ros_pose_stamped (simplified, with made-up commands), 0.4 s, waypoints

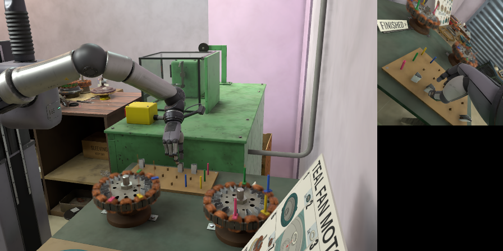R 556 -76 46, 16 -3 -99, -16 -99 0, 15, tips 12 20 104, 12 59 105, 6 37 62, -8 34 55. Base. Camera 712 -982 449, -13 94 -31, 99 13 -3
pose: {position: {x: 0.5556, y: -0.0760, z: 0.0460}, orientation: {x: 0.993, y: -0.082, z: 0.084, w: 0.008}}
gripper: {position: 0.0153}
thumb: {thumb_x: 0.0124, thumb_y: 0.0200, thumb_z: 0.1045}
index: {index_x: 0.0123, index_y: 0.0591, index_z: 0.1055}
middle: {middle_x: 0.0057, middle_y: 0.0368, middle_z: 0.0618}
ring: {ring_x: -0.0084, ring_y: 0.0339, ring_z: 0.0555}
base: {forward: 0.0000, left: 0.0000, turn_left: 0.000}

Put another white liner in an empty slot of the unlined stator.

pose: {position: {x: 0.5558, y: -0.0764, z: 0.0411}, orientation: {x: 0.993, y: -0.083, z: 0.085, w: 0.008}}
gripper: {position: 0.0143}
thumb: {thumb_x: 0.0124, thumb_y: 0.0225, thumb_z: 0.1045}
index: {index_x: 0.0123, index_y: 0.0561, index_z: 0.1055}
middle: {middle_x: 0.0057, middle_y: 0.0368, middle_z: 0.0613}
ring: {ring_x: -0.0084, ring_y: 0.0339, ring_z: 0.0556}
base: {forward: 0.0000, left: 0.0011, turn_left: -0.001}
